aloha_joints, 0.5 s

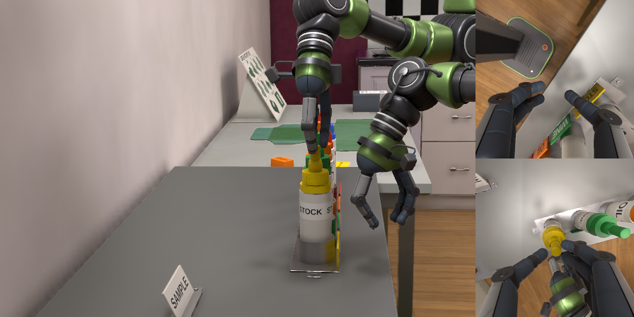R joints -39 12 98 24 -82 141, 444 120 218, -1 -6 -100, -17 -98 6, 20, tips 0 -19 145, 12 18 147, -12 18 146. L joints -34 -22 110 -33 -72 -113, 322 118 82, -7 -2 -100, 89 45 -7, 30, tips 0 24 145, 12 -23 146, -12 -23 147. Torso joints 829. Base. Camera 394 1327 483, 15 -96 -23, -99 -14 -3
[-0.595, -0.387, 1.924, -0.578, -1.264, -1.980, 0.24, 0.000, 0.024, 0.145, 0.012, -0.023, 0.146, -0.012, -0.023, 0.147, -0.676, 0.217, 1.706, 0.410, -1.423, 2.461, 0.16, 0.000, -0.019, 0.145, 0.012, 0.018, 0.147, -0.012, 0.018, 0.146, 0.829, 0.000, 0.000, 0.000]

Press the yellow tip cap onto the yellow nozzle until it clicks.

[-0.595, -0.387, 1.923, -0.578, -1.264, -1.979, 0.24, 0.000, 0.023, 0.145, 0.012, -0.024, 0.146, -0.012, -0.023, 0.147, -0.679, 0.212, 1.680, 0.411, -1.393, 2.450, 0.04, 0.000, -0.012, 0.145, 0.012, 0.009, 0.147, -0.012, 0.010, 0.146, 0.829, 0.000, 0.000, 0.000]
